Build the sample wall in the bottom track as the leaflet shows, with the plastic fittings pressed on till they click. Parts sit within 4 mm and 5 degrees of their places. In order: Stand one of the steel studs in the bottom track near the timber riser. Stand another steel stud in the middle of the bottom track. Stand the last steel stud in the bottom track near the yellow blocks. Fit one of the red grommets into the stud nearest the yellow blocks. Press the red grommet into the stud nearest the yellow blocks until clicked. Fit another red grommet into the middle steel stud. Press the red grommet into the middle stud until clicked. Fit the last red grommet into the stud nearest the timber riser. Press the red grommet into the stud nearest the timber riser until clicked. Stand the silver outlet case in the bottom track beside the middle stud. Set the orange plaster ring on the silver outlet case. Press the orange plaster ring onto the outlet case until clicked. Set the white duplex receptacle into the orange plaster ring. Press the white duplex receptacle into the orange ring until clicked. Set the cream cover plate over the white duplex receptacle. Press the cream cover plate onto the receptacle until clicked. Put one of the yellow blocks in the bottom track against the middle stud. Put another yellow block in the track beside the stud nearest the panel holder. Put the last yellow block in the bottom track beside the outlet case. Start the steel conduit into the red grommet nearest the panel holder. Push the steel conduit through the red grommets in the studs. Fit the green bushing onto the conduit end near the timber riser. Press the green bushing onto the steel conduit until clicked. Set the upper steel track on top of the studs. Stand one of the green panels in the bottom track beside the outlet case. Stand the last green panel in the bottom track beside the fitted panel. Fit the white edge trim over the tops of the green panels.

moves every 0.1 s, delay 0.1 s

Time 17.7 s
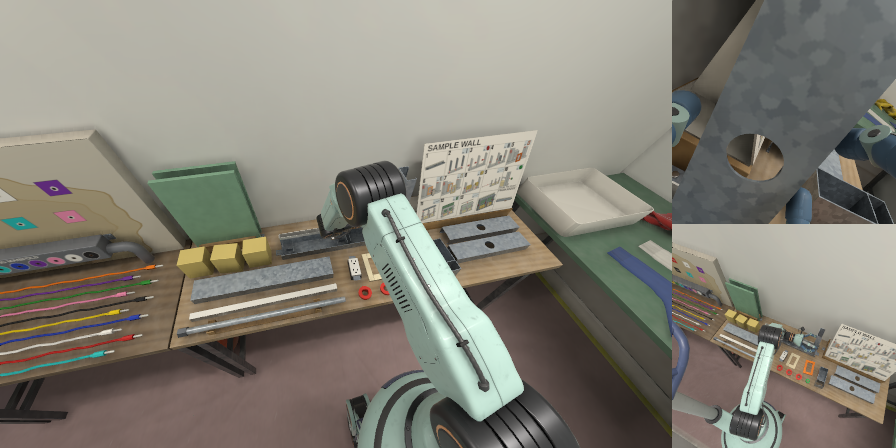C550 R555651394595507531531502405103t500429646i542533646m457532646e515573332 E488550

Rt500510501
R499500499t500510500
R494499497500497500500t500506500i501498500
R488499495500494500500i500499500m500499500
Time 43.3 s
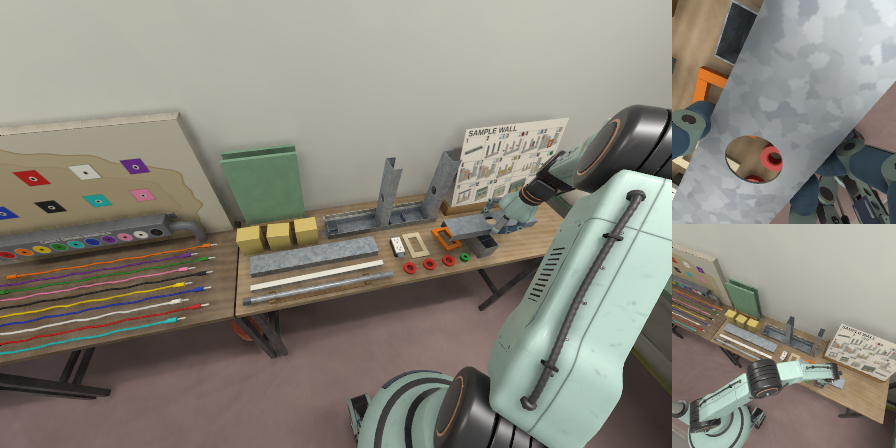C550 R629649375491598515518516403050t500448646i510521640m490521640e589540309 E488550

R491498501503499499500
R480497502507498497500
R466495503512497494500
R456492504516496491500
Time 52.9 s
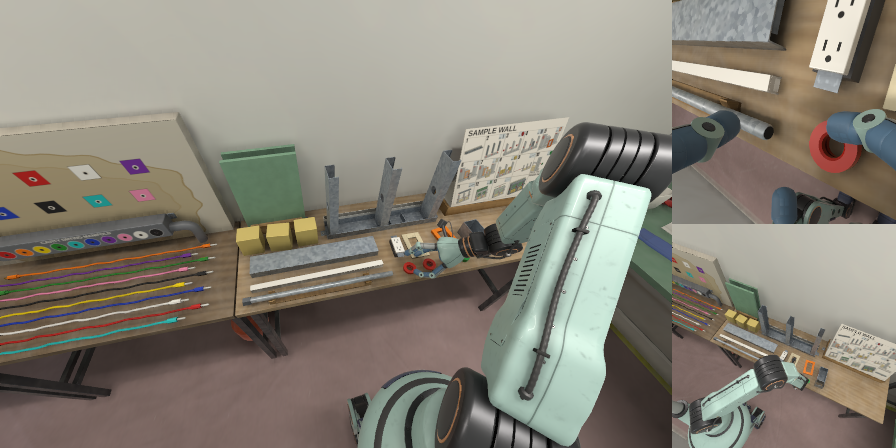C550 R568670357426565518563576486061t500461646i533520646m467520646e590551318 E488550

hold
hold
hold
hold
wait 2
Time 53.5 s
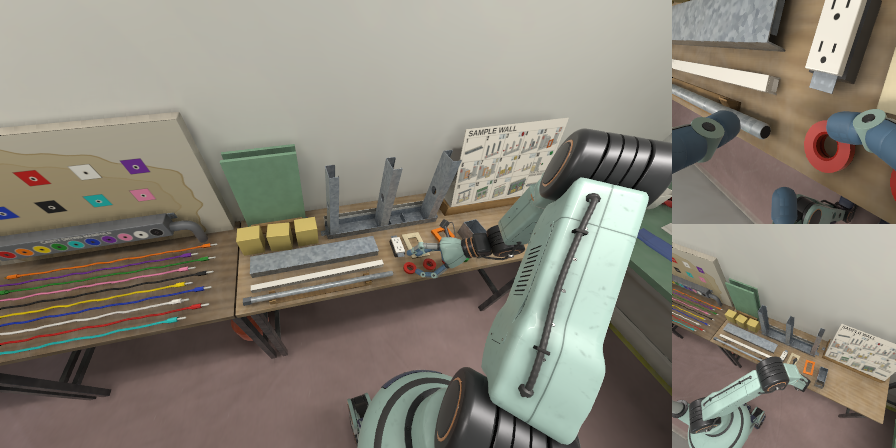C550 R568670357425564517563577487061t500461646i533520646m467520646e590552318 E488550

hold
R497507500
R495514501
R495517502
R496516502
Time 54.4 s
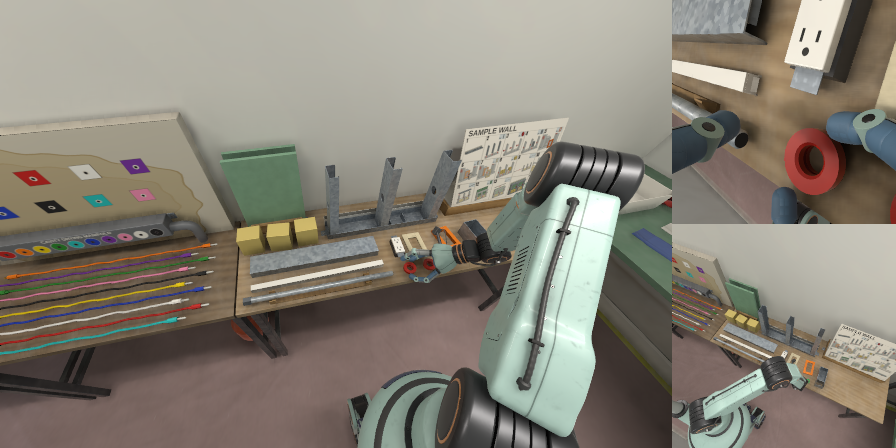C550 R565681358425564517563577487061t500461646i533520646m467520646e591560322 E488550

R500503500t500501500i499499500m501499500
R499502500t500505499i494496499m506496499
R499501500500501500500t500505500i497498500m504498500
Rt500504500i497498500
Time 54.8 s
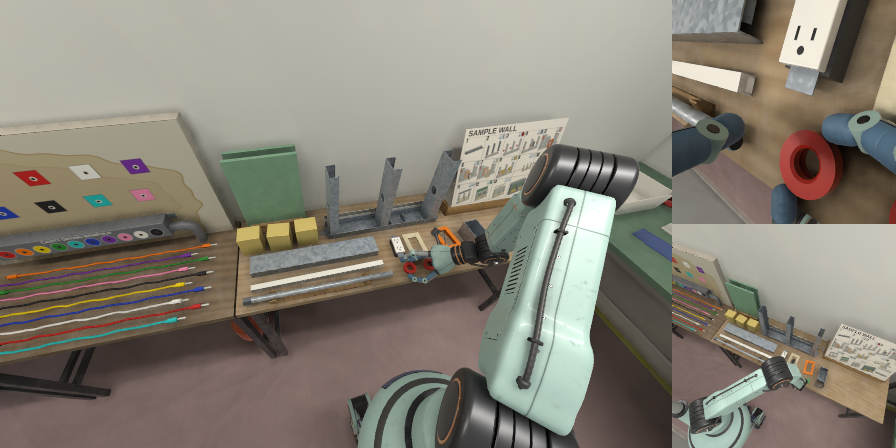C550 R565682358426564518563577486051t500466646i529517646m471517646e591560323 E488550

Rt500504501i497498501m503498501
Rt500504501i497498501m503498501
Rt500501500i500500501m500499500
Rt500502498i496498498m504498498
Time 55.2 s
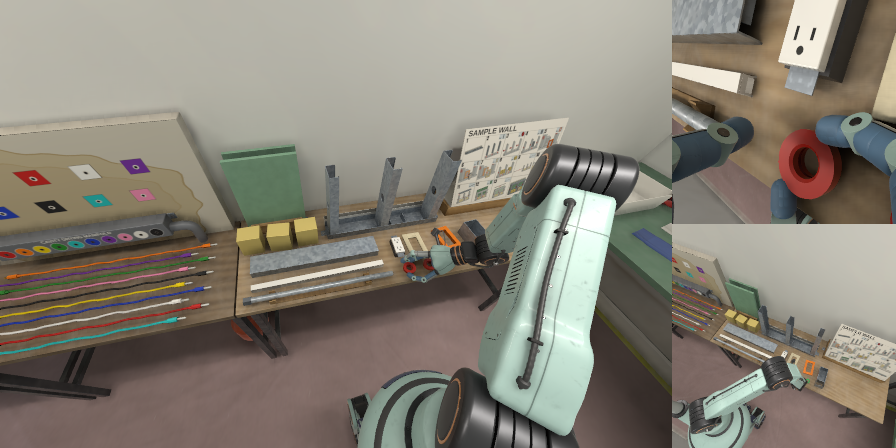C550 R565682358426564518563577486045t500471647i528515647m473515647e591560323 E488550

Rt500501499i497499499m503499499
Ri496499500
Rt500500501i496499500m503500500
hold
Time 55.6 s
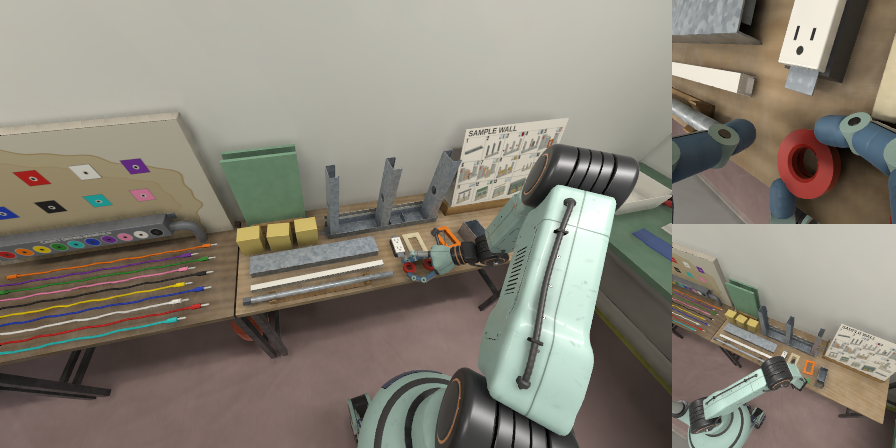C550 R565682358426564518563577486044t500471646i527515647m473515647e591560323 E488550

Ri496499499m504499500
Ri495499499m505499500
R500498500
R499486499m506499499
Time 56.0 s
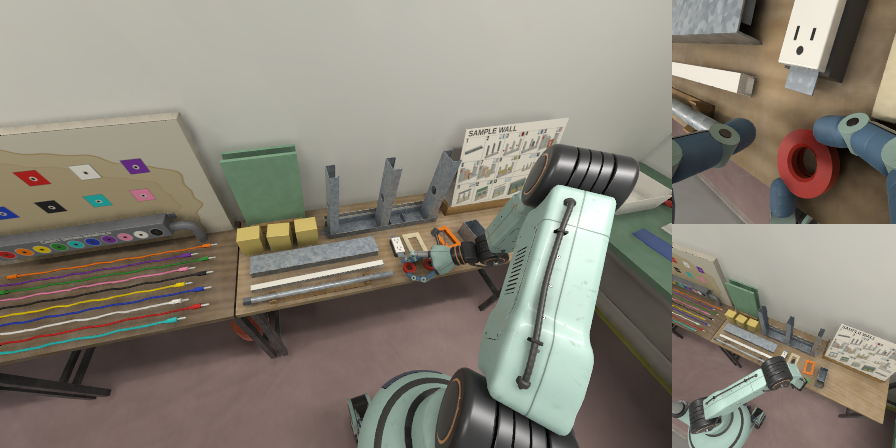C550 R565682358426564518563577486044t500471647i526514647m473515648e591560323 E488550

R496472498500499500500i495499499
R486463495500497499500i494499499
R474460491500496498500m507499498
R461459487501494496500i494499498
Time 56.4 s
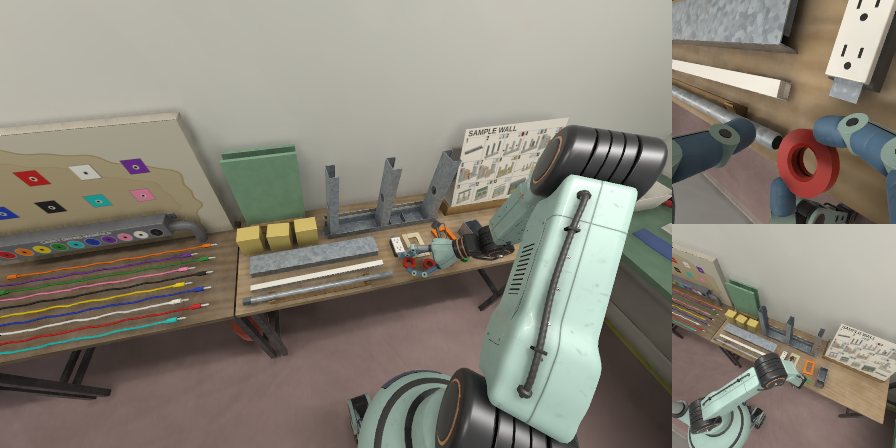C550 R560669357426565516564576488043t500471647i526514647m473514648e587551319 E488550

R453459485502492494500i493499498m507499497
R447459485504490492500m507499497
R445461487506489490500m508499497
R441465492509489487500i492499498
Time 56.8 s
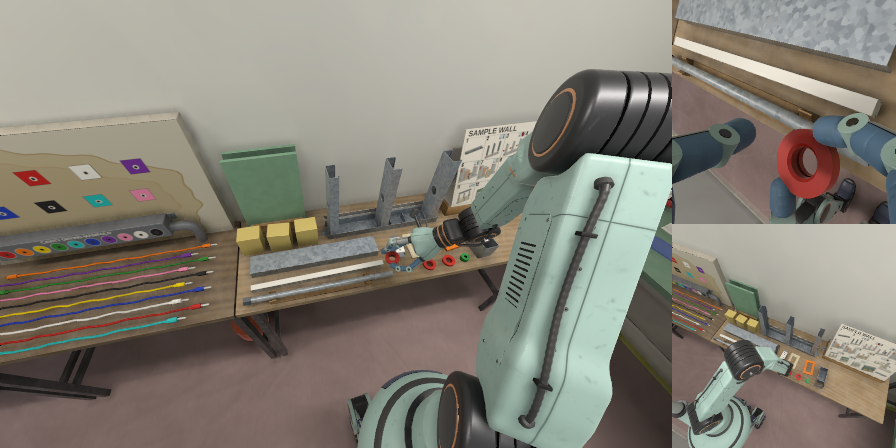C550 R539652351432573511573568500043t500471647i526514647m474514647e569531309 E488550

R441470497512490486500
R438475504515491485500
R438483512516493484500i491499497m509499498
R439492520517498483500
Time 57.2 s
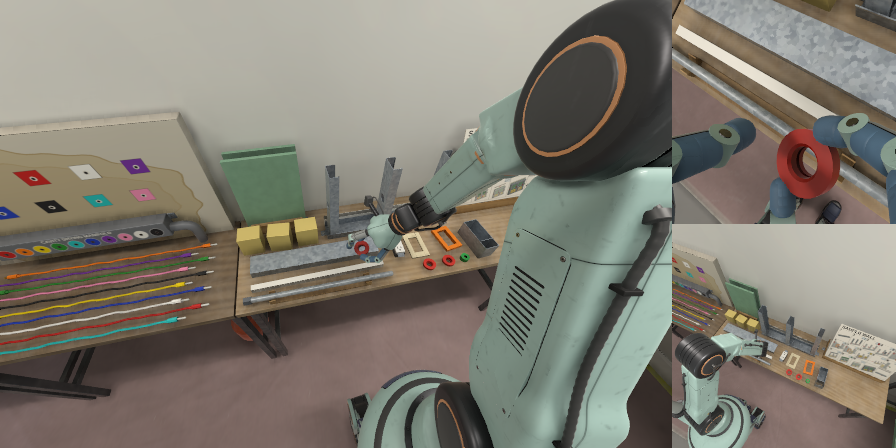C550 R513640351448584517585548522043t500471647i526514647m474514646e548517292 E488550

R441501527519503482500
R448512535521509481500
R457520542523515480500i491499497m510499498
R470523543524520481500
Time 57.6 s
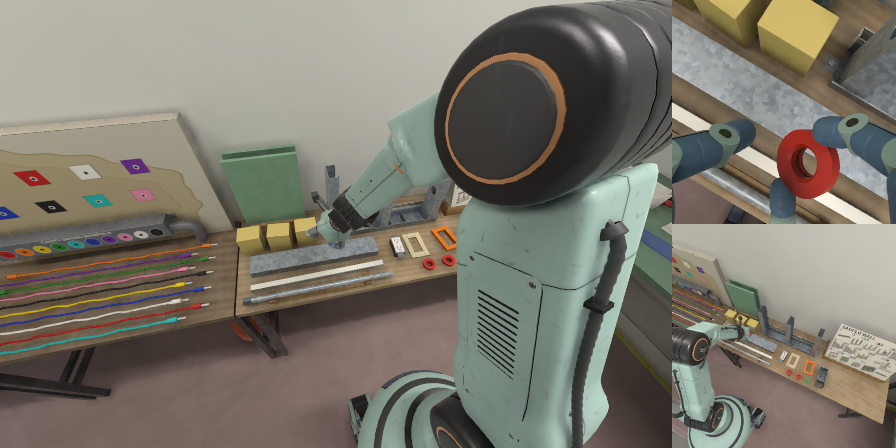C550 R490642365475586544596515524043t500471647i526514647m474514647e533517290 E488550

R480521543527522482500i490499497
R491518535528522483500m511499497
R497517530529523484500
R500512525529521486500
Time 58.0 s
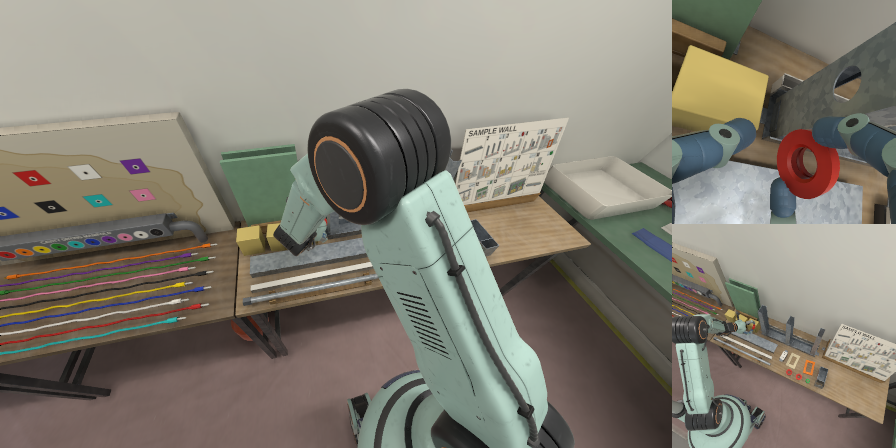C550 R484650382516564575599486491043t500471647i526514646m474515647e509533301 E488550

R501509523529519487500m512499497
R500506522523514490500
R499505523515509494500i489500498m512499496
R499503525508504497500m512498496
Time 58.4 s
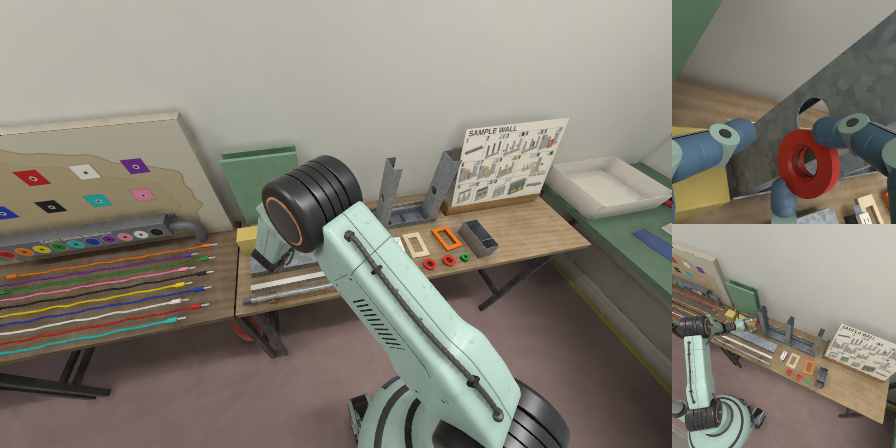C550 R484652393545529585589479460043t500471647i526514646m474515647e491560310 E488550

R499502524
R500501516m512498496
Ri488498497
hold
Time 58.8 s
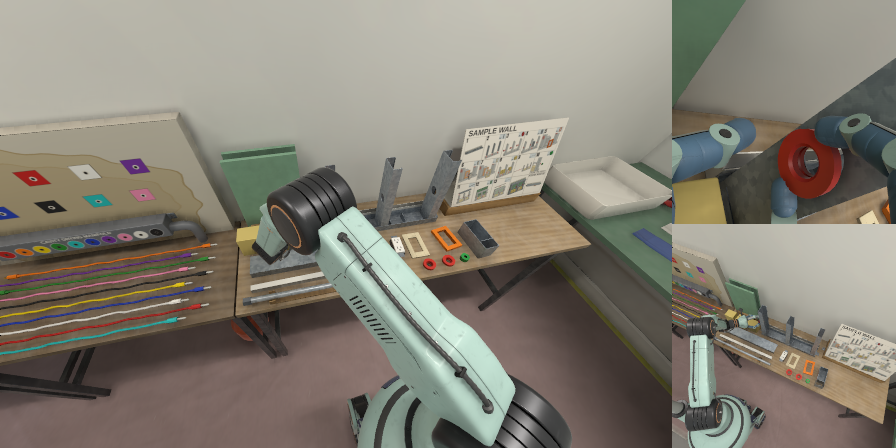C550 R484652400546526585589479458043t500471647i527515647m475514646e491564313 E488550

Ri487498496
hold
Ri486497496m512498497
R502501500500500498500
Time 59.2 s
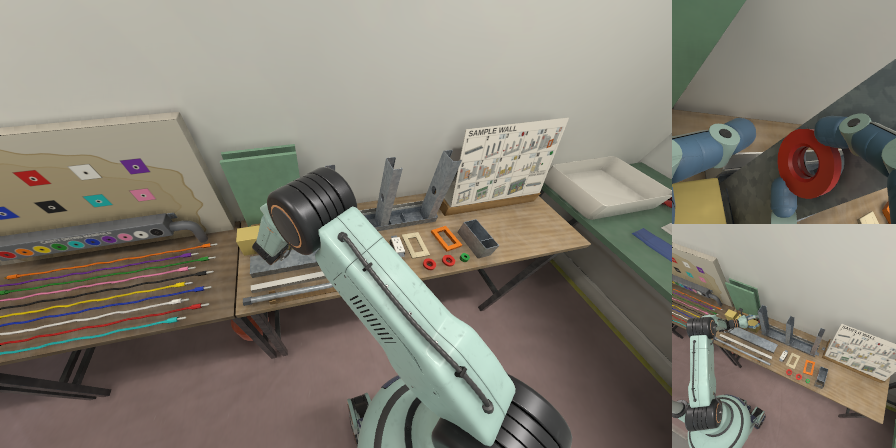C550 R484652400546526585589479459043t500471647i526515647m475514646e491564313 E488550

R504501500501499497500m513498497
R505501501m513498496
R505500501i486497495
R504499501m514498496
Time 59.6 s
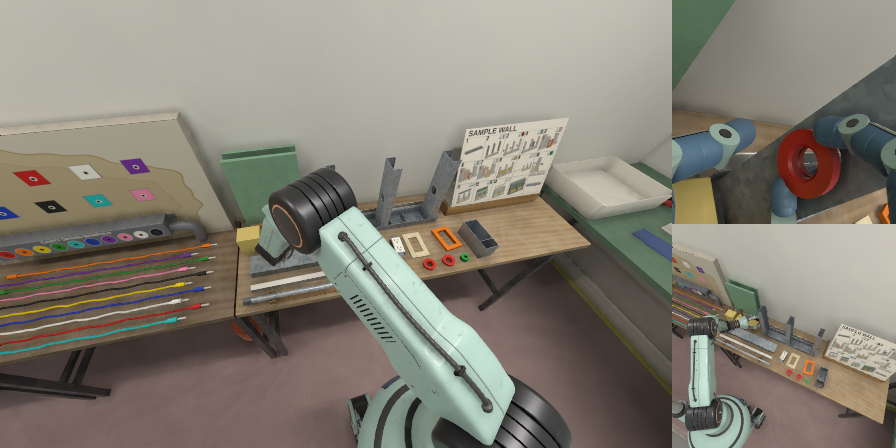C550 R486652400546524586588477459043t500471647i526515647m474515647e492564313 E488550

R503500501
Ri486497495
R501501500m514498495
R502501500i485498495m515498495
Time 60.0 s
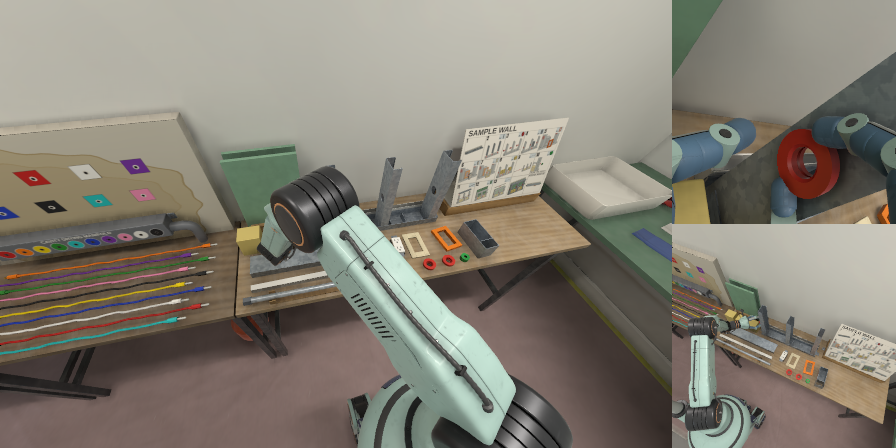C550 R486652400546524586588477459042t500471647i526513646m474515647e492564314 E488550

R502500500
hold
R501500501
hold
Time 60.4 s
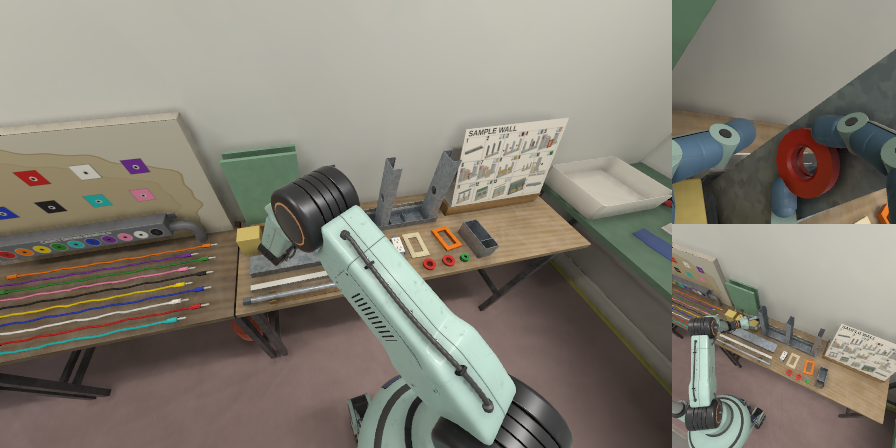C550 R487652400546524586588477459042t500471647i526513646m475514647e492564314 E488550

R500500500i484499495
hold
Ri483500495
hold
R501500500499502502500m515498495
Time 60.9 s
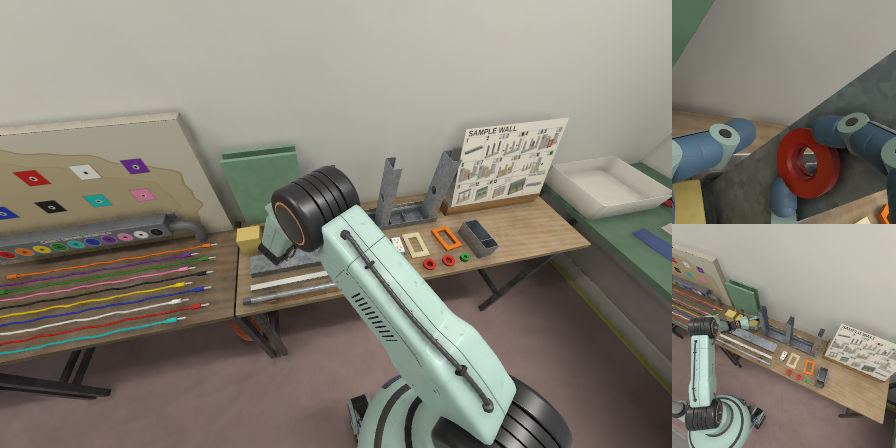C550 R487652400546524586588477459042t500471647i526514647m475514647e492564314 E488550

R501500500499503503500
R500500501i482500495
hold
R500500500500500501500
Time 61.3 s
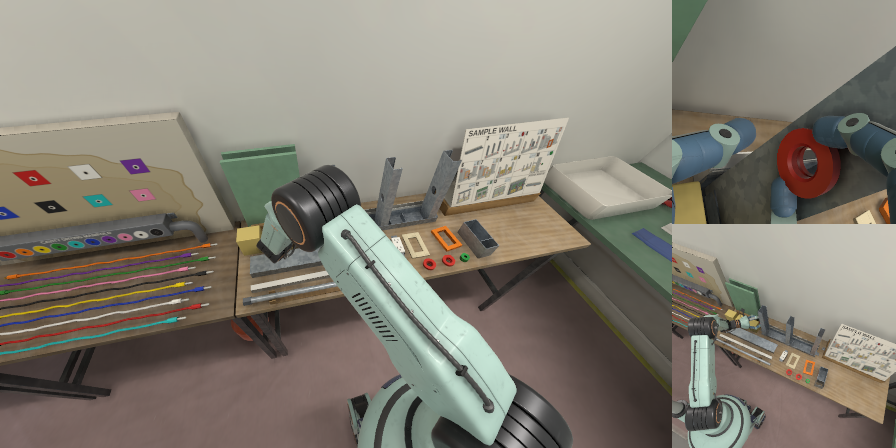C550 R487652401547526584588479457042t500471647i526515647m475514647e492564314 E488550

R500499500
R501499499m516498495
Ri481498494
R500500499
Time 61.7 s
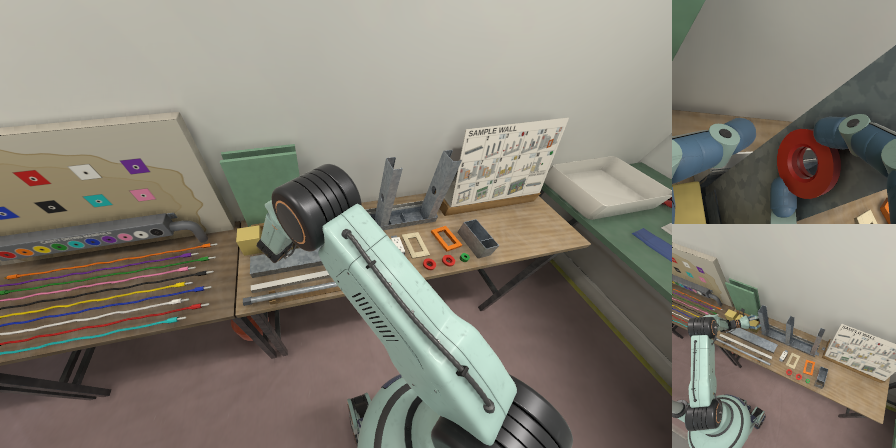C550 R487652400547527584588480457042t500471647i526515647m475514647e493563313 E488550

R500501499
R500501500
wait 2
Ri480497494
Rm517498495
Ri480497493
Rt500497500i482499493m514500495
Ri483499493
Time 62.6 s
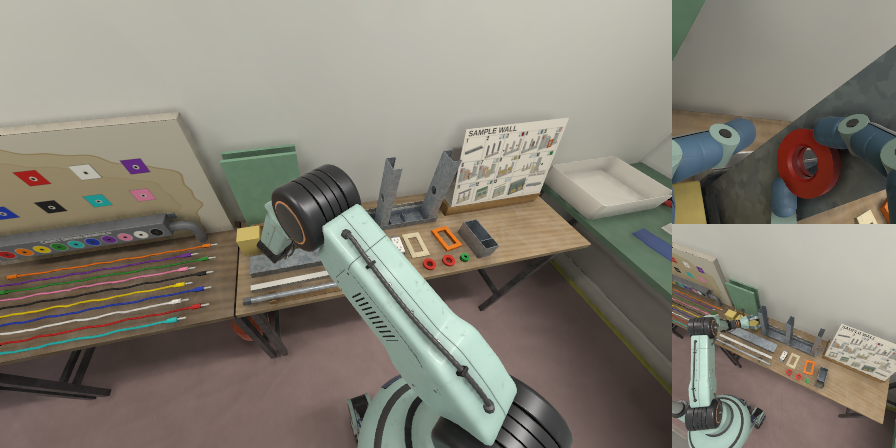C550 R487652400547526584588480457042t500471647i526515647m475514647e493563314 E488550

R499501501t500495500i486501494m511501496
R498501501m511501496
Rt500495500i489502496m508502497
R498500500i490502496m506502497
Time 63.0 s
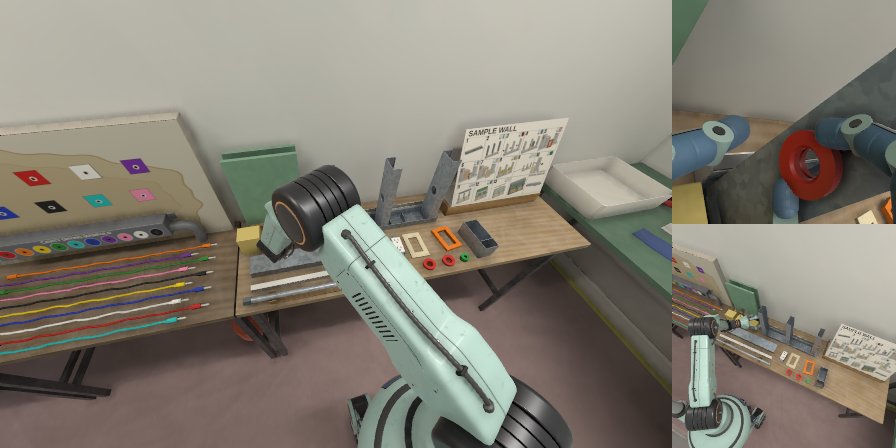C550 R487652401547527584588480457047t500466647i526516646m474516646e492564314 E488550

Rt500496500i493503497m504503498
R499500501t500497500i495503498m502503498
R499501501t500496500i498503499m499503499
R498501500i500503499m498503499
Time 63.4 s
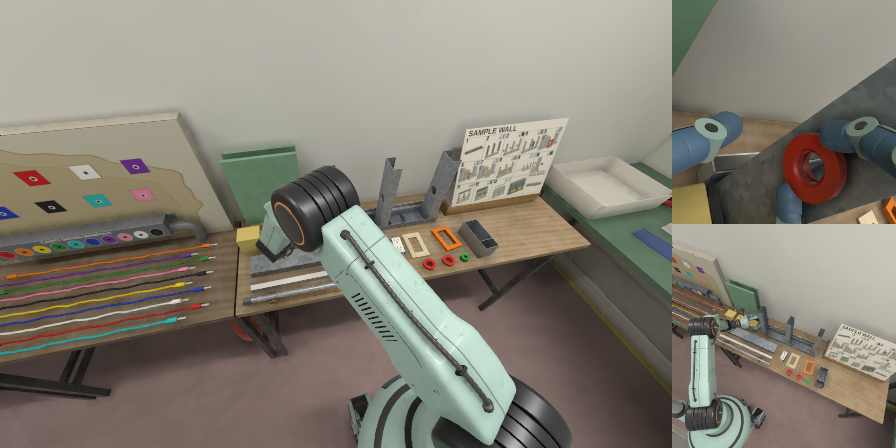C550 R486652401547527584588480457053t500462647i526519645m473520645e492564314 E488550

R498500497i501503500m497503500
R499498486t500499500i502503500m494500501
R500497475500500501500i502502501m493499502
R502496469502499506500i505499501m494498502
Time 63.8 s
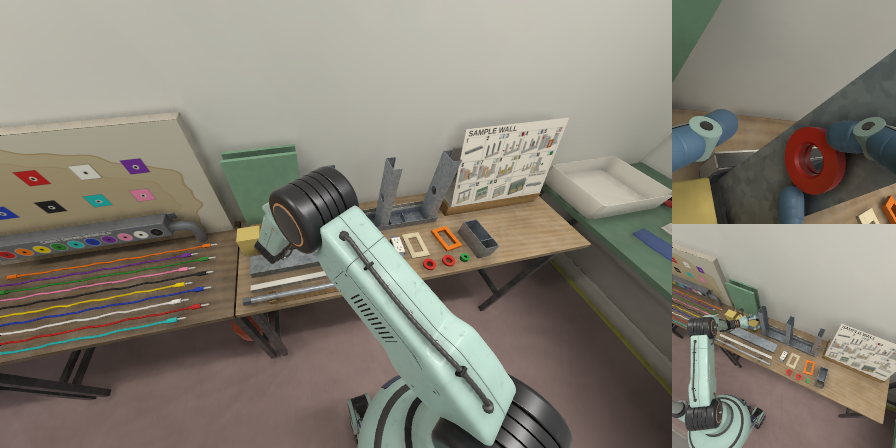C550 R486652398547527584588480457061t500459647i528523645m470523645e491563312 E488550

R506496470505498514500i506498502
R511497482510497525500i506498501
R515498493513495535500
R517499499514495539500i502499500
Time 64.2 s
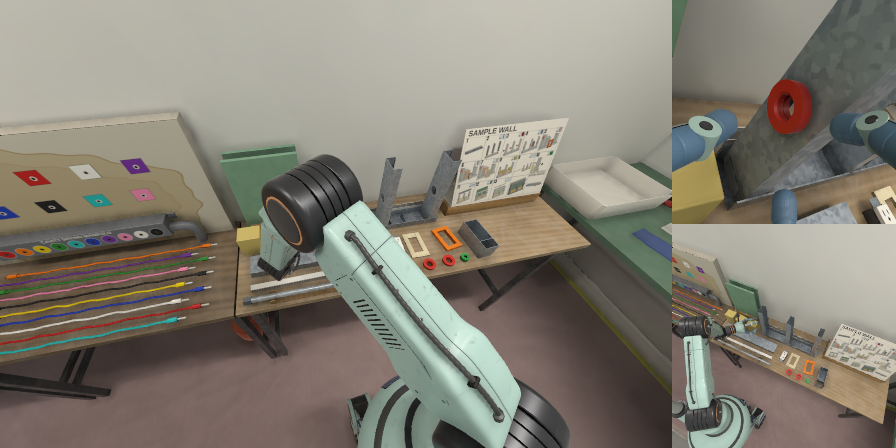C550 R488651387538528588591503460066t500459647i534521646m464521647e493555308 E488550

R517499499515495541500
R516500499515494541500
R515500500514494539500
R511501508511496531500
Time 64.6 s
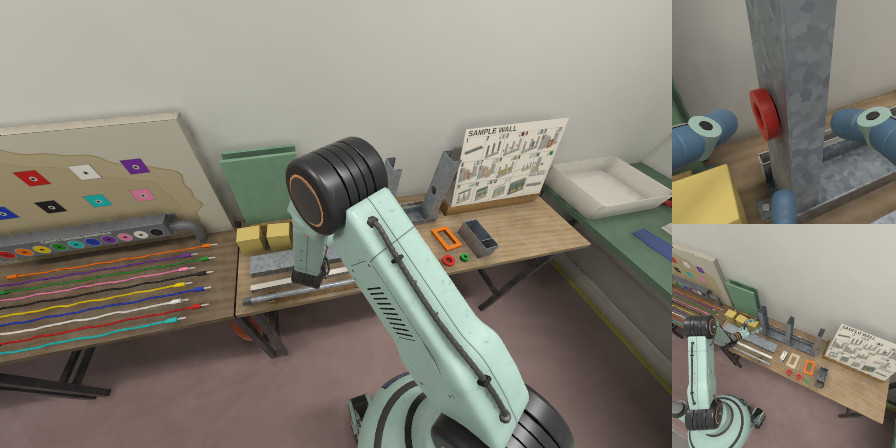C550 R494650387514523596575561474067t500459647i536521646m464521647e501551312 E488550

R504503517508497520500
R498504524504499510500
R494504527
R490503521
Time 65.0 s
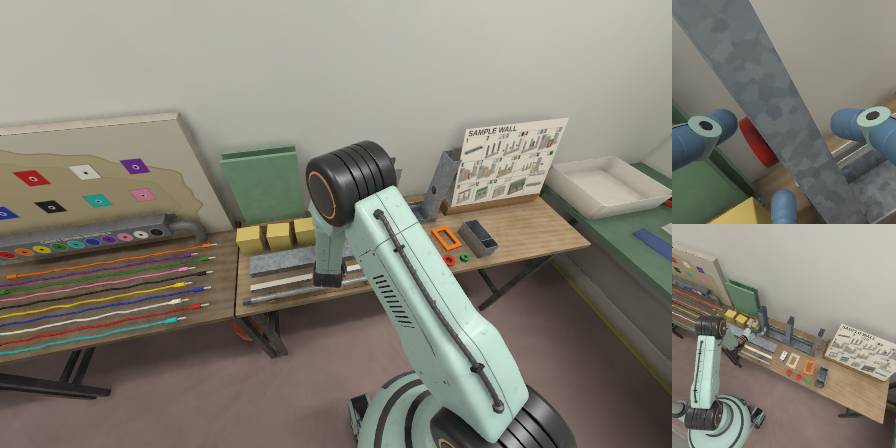C550 R496651395504513599551585487067t500459647i536521646m464521647e505558320 E488550

R488502511
R491501504
R497500501
hold
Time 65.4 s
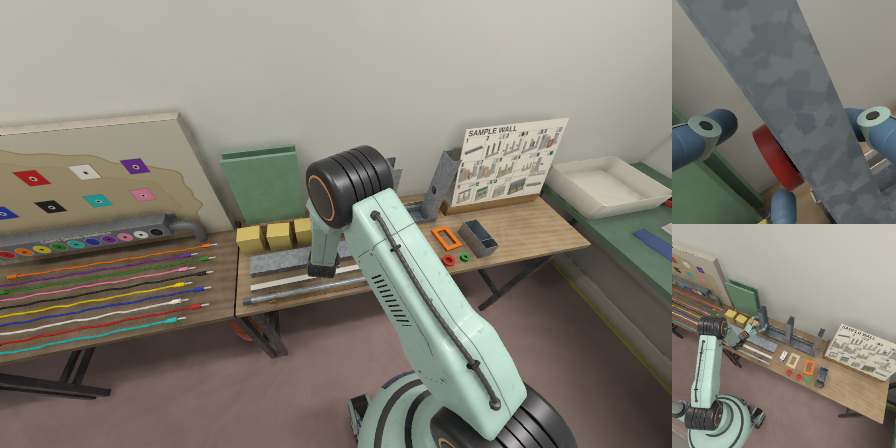C550 R492652399504513599551585487067t500459647i536521646m464521647e504559320 E488550

hold
hold
Rt500506500i495497500m506497500
Rt500512500i490494500m511494500
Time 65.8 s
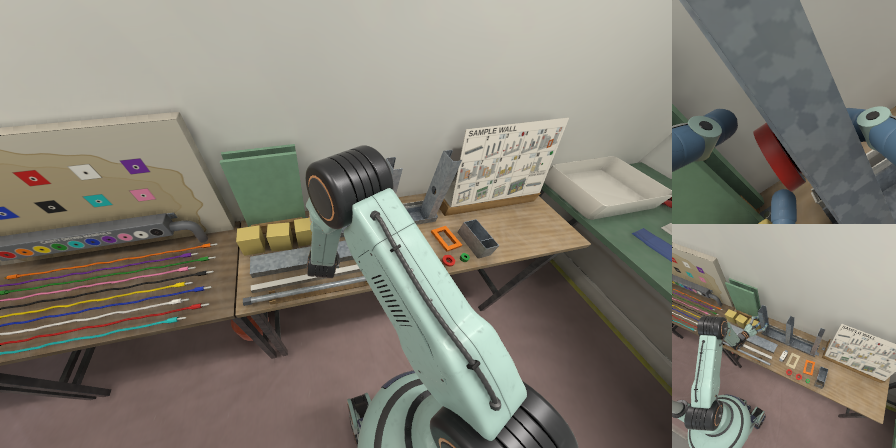C550 R492652399504513599551585487066t500459647i536520646m464521647e504559320 E488550

Rt500512500i490494500m511494500
Rt500512500i501501500m511493500
Rt500512500m511493500
R500500500t500508497i489494496m509494496
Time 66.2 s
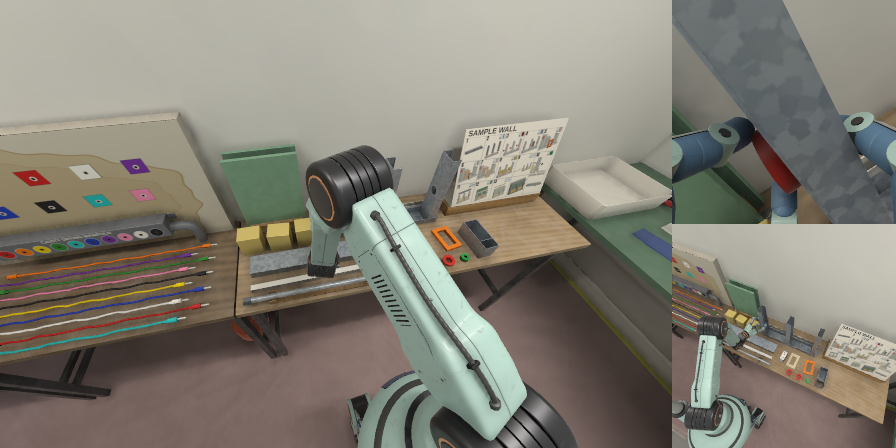C550 R492652399504513599551585487043t500474647i531518647m477513647e504559320 E488550

Rt500519490i465479482m527485483
Rt500530479i453473467m538479466
Rt500533476i455474463m539480463
Rt500532478i459477468
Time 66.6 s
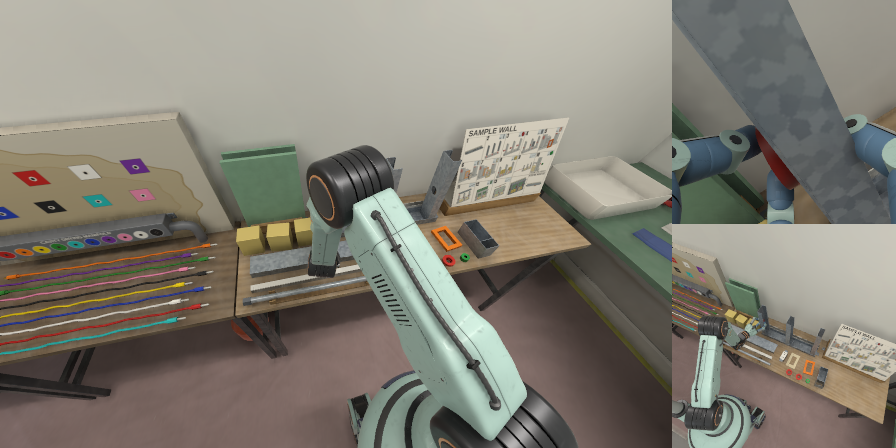C550 R492652400502514599552585487026t500479644i521512641m482507644e505559320 E488550

Ri461478472
hold
Rt500529480m537481464
Rt500522486i468483481m530485475
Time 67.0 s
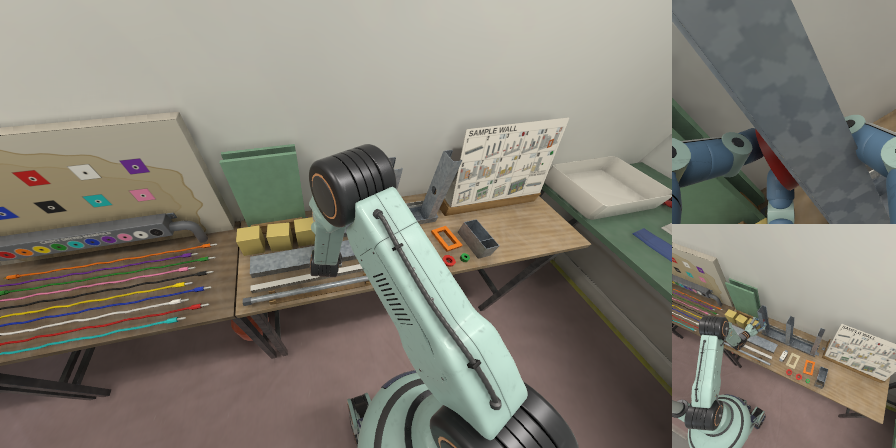C550 R492652400501514599552584488024t500482642i521511641m484507644e506559320 E488550

Rt500507497i487493496m511494494
Rt500497501i499500500m498501500
Rt500495501i500501500m496502501
hold
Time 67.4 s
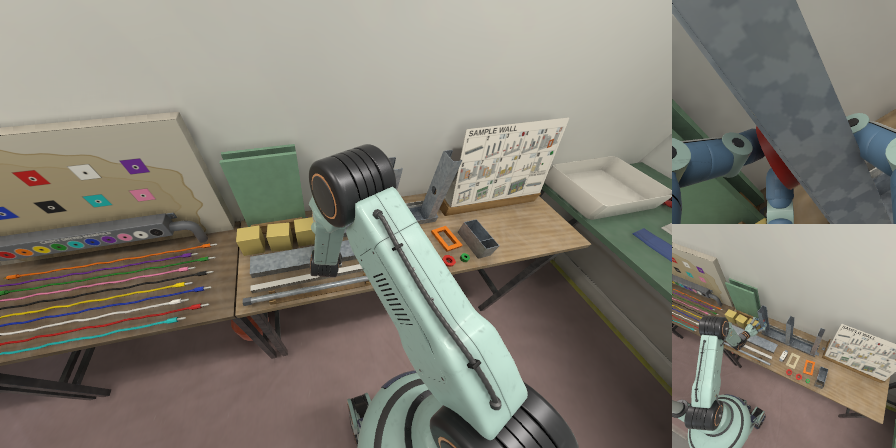C550 R492652400501514599552584488027t500481642i525513643m483506644e506559320 E488550

Rm498502500
Ri497497498
Ri496497498
hold
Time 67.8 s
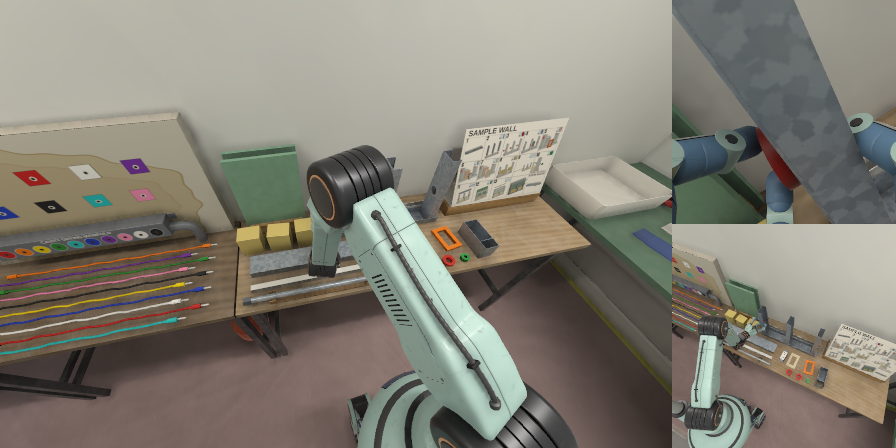C550 R492652400503514599552585487032t500478643i526514643m481508644e505559320 E488550

Ri495497498
Rt500492501i501500499m492506501
Rt500485503i506504502m488509502
Rt500482504i510506504m489509502
Rt500487503i511507504
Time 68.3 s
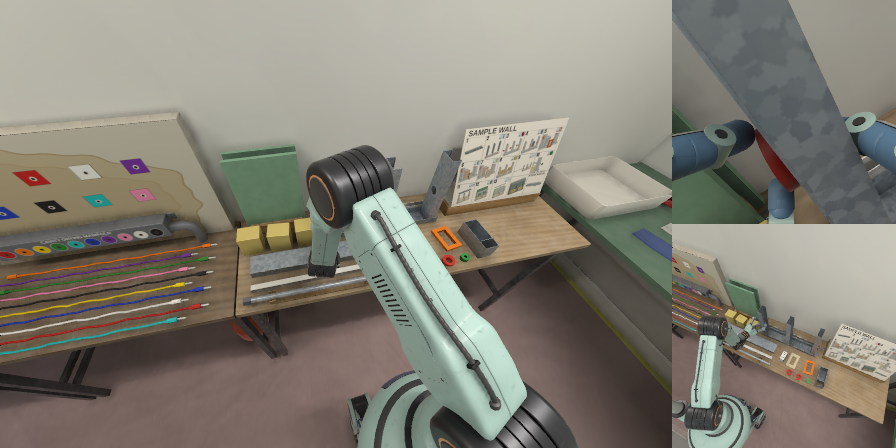C550 R492652400504513599551585487052t500465645i531517644m471515646e504559320 E488550

R501500500500500500500i510507502m494505501
R506500498t500498500i503502501
R511499493i498500501
R511497480i497499500m498501500
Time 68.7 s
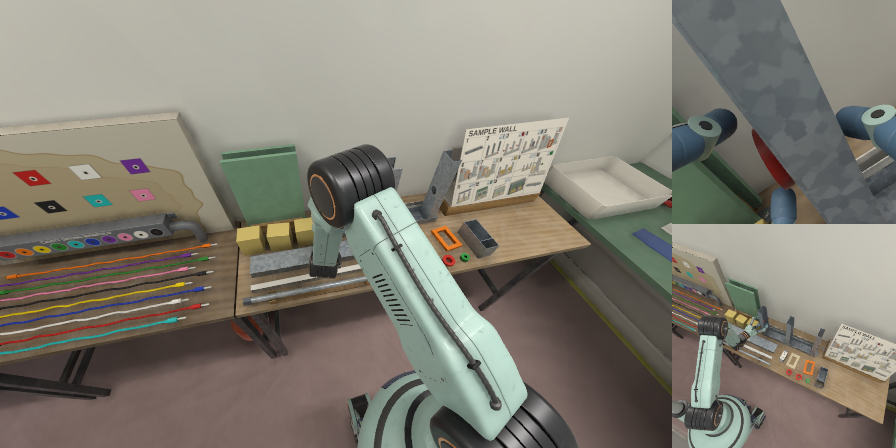C550 R495651398504513599551585487067t500459647i538521647m466520646e505558320 E488550

R509496470500499497500t500502500i496498500m501500500
R505496471501496485500t500508499i492495498m510495498
R502497481503492471500t500501500i499499500m501499500
R501499488503489461500t500500501i500500501
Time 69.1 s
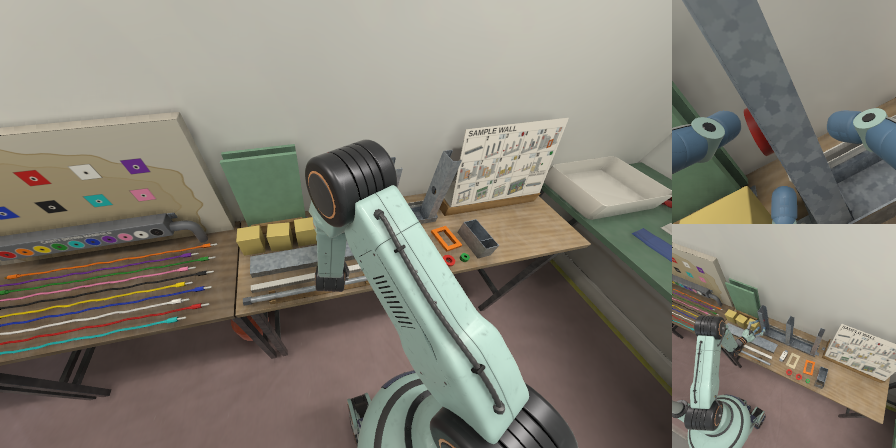C550 R497650387500512599570571492056t500463646i532518646m470517646e505556318 E488550

R500499491503488457500t500498501i502501501m496502501
R499498492503488457500
R499499492503488460500
R499499494502490469500
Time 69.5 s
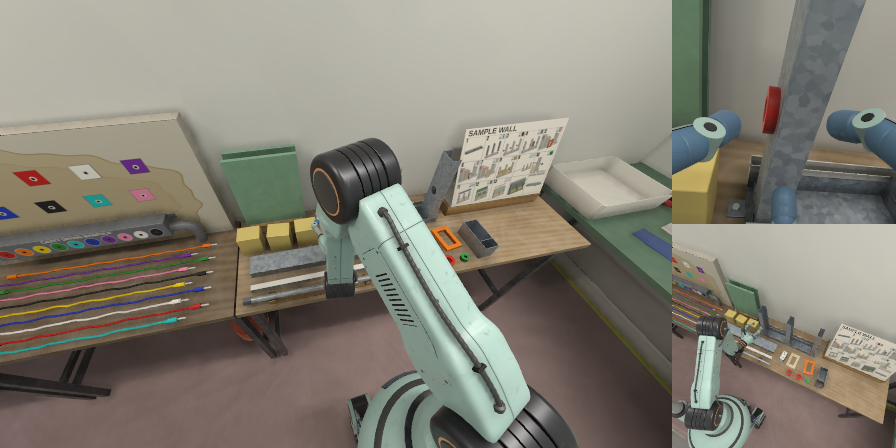C550 R496649384491511599597523506061t500461647i534519647m467519647e506556319 E488550

R500500497501494480500
R500500499501497490500
hold
hold
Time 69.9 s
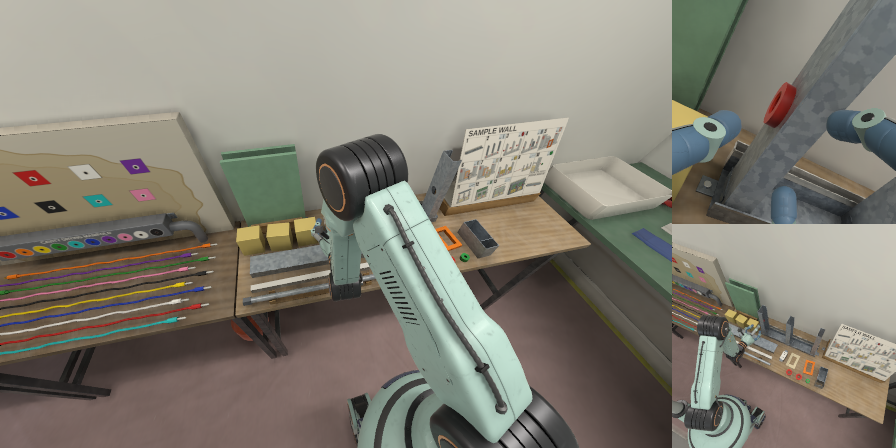C550 R496649382486513598599497514061t500461647i534519647m467519647e508554320 E488550

hold
hold
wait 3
R508507494497507504500
R518513489494515508500
